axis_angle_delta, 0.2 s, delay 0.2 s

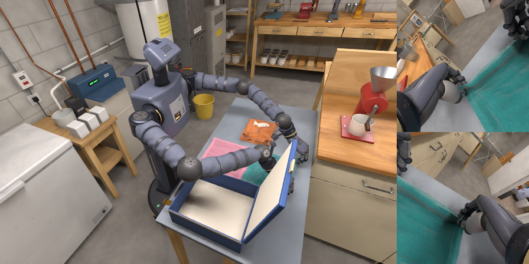R 702 -128 33, 5 0 -100, 99 -14 5, 1, tips 16 40 123, 21 56 125, 4 56 125, -12 52 122, -28 54 110. L 737 66 34, 4 -1 -100, -93 36 -4, 4, tips 16 -39 122, 21 -58 125, 4 -59 124, -12 -56 122, -28 -58 110. Base. Camera 659 -750 854, -38 66 -64, 90 43 -9

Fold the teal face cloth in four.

right position: -1.4 0.2 2.2; rotation: -0.11 -0.89 0.43 2.2; gripper: 0.0; thumb: 0.0 0.8 -0.2; index: -0.1 -0.6 -0.2; middle: 0.0 -0.2 0.0; ring: 0.0 -0.1 0.0; little: 0.0 -0.1 0.0
left position: -1.5 0.1 2.4; rotation: 0.01 -0.99 0.14 2.8; gripper: 0.0; thumb: 0.0 -0.6 -0.2; index: 0.0 0.5 -0.1; middle: 0.0 0.2 0.0; ring: 0.0 0.3 0.0; little: 0.0 0.1 0.0
base: 0.0 0.0 0.0
